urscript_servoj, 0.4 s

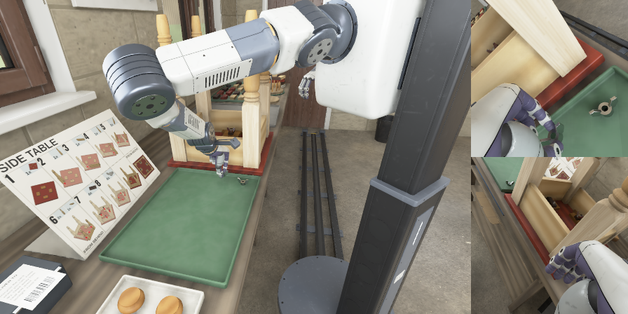R joints 30 49 -21 96 94 -91 -53, 477 -276 965, -12 7 -99, 17 98 5, 60, tips 15 9 124, 21 84 125, 4 85 126, -13 85 122, -28 87 109. L joints 33 81 -81 118 64 -16 -11, 350 294 806, 1 0 -100, -63 78 -1, 4, tips 15 -34 123, 16 -61 124, 7 -43 67, -10 -40 60, -21 -39 54. Torso joints 755. Base. Camera -342 644 1284, 76 -45 -47, -52 -85 -3
servoj([0.5223, 0.8613, -0.3586, 1.6717, 1.6359, -1.5917, -0.9253]) # right
rq_move(96) # right
set_thumb([0.015, 0.009, 0.124]) # right
set_index([0.021, 0.084, 0.125]) # right
set_middle([0.004, 0.085, 0.126]) # right
set_ring([-0.013, 0.085, 0.122]) # right
set_little([-0.028, 0.087, 0.109]) # right
servoj([0.5697, 1.4216, -1.4081, 2.0546, 1.1151, -0.2875, -0.1929]) # left
rq_move(245) # left
set_thumb([0.015, -0.034, 0.123]) # left
set_index([0.016, -0.061, 0.124]) # left
set_middle([0.007, -0.043, 0.067]) # left
set_ring([-0.010, -0.040, 0.060]) # left
set_little([-0.021, -0.039, 0.054]) # left
set_torso([0.755])
set_base([0.000, 0.000, 0.0000])

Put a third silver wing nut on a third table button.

rq_move(95) # right
set_middle([0.004, 0.084, 0.126]) # right
set_ring([-0.013, 0.086, 0.122]) # right
servoj([0.5872, 1.4512, -1.3971, 2.0903, 1.1496, -0.3095, -0.2073]) # left
rq_move(255) # left
set_thumb([0.016, -0.041, 0.121]) # left
set_index([0.017, -0.052, 0.122]) # left
set_middle([0.007, -0.045, 0.063]) # left
set_ring([-0.010, -0.041, 0.057]) # left
set_little([-0.021, -0.041, 0.051]) # left
